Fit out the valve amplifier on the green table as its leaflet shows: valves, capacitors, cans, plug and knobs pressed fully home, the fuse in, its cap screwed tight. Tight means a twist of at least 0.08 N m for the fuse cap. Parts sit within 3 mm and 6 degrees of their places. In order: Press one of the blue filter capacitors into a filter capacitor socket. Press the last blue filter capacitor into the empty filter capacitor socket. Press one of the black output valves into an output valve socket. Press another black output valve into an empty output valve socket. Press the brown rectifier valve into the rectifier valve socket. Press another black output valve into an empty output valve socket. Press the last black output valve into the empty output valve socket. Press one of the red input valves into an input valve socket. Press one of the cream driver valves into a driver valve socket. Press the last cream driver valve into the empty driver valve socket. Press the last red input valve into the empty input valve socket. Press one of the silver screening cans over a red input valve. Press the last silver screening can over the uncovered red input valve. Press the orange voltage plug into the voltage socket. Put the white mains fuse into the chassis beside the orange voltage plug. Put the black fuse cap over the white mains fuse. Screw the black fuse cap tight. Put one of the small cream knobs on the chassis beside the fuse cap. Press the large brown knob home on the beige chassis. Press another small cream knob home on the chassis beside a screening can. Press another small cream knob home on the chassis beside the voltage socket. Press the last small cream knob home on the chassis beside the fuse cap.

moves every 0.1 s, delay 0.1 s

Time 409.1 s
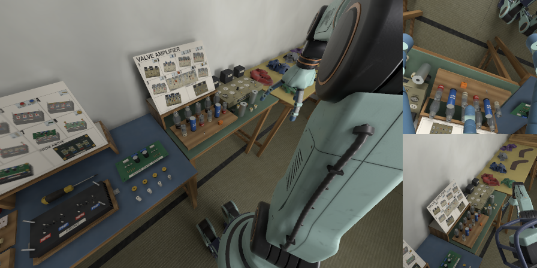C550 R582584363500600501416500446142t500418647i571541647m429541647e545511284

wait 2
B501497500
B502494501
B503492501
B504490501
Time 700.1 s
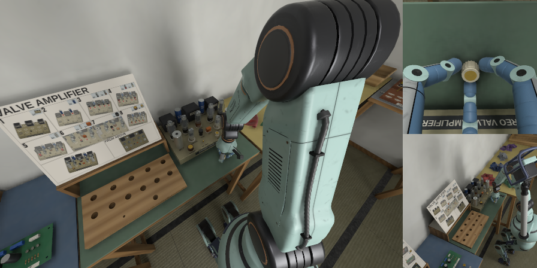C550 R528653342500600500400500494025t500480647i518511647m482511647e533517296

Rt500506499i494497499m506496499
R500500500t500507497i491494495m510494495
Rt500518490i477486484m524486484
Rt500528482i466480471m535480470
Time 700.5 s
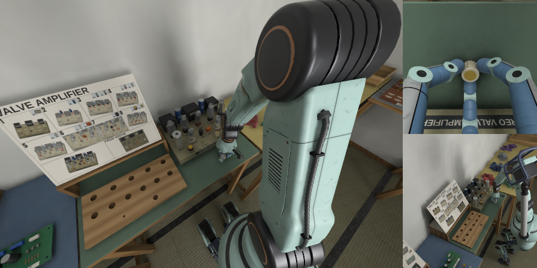C550 R528653342500600500400500493019t500483647i516509648m485509648e533517296

Rt500530479i464480468m537479466
R500499500t500529480i465481470
R499493501t500528481i465482471m536478467
R497485502t500527482
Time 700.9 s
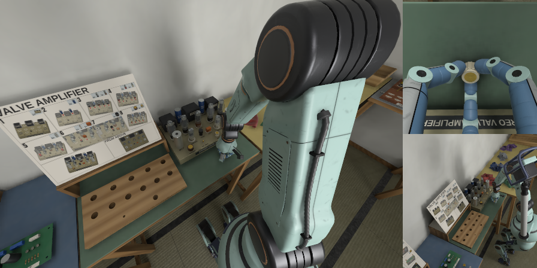C550 R528653342500600500400500493015t500486645i514507646m486510647e533517296

R490476505m535477467
R483470509500499499500
R474467515500496500500
R468469518500495500500
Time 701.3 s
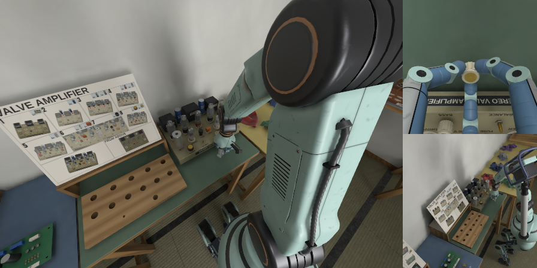C550 R524643344500600500400500493015t500486645i514507646m486509647e534514290

R464473520500494500500
R463479521500493500500i464483471
R467488519500494501500
R474497515500497501500
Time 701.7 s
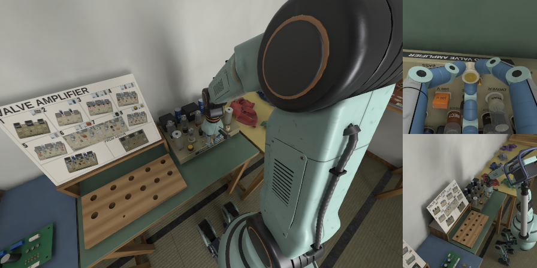C550 R509631352501600500401501484015t500486645i514508646m486509647e531514289

R485506509
R494511503
R499508501
R500504500
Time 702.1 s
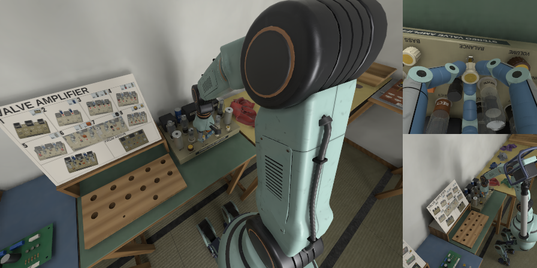C550 R502633356500600500402500481015t500486645i513509646m485509647e528516293

hold
Rt500526483i467481472m538479466
hold
R501502499503500502500
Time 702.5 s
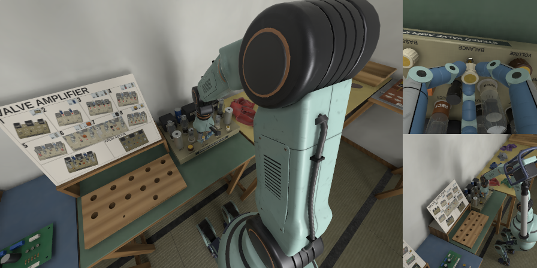C550 R501634356500600500402500481015t500486645i511510645m483508647e528517294

R502504498506500505500
R502505499505500505500i469480473m540480465
R501505499
R499506500
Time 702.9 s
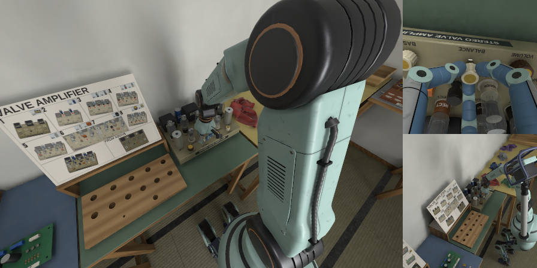C550 R502635356495600506402496481015t500486645i512510645m484508647e529515292

R499506500
R500506500
R500506500
R500506500
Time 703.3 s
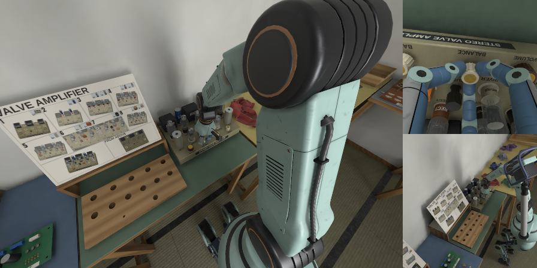C550 R502638356494600506402496481015t500486645i512509645m484508647e529516293

R500505500
R500506500
R500509500500499500500t499526483i468480473m540480464
R500510499
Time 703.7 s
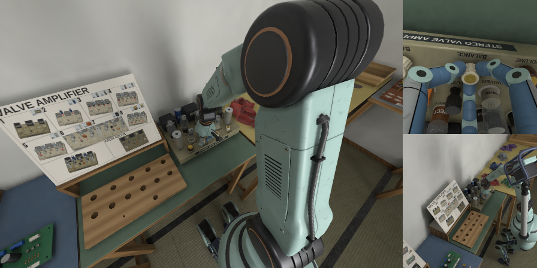C549 R502639356494600506402495481015t500486645i512509645m484508647e528517294

R499512500t500527482i467479471m538479468
R499514500
R499500501500500500500
hold
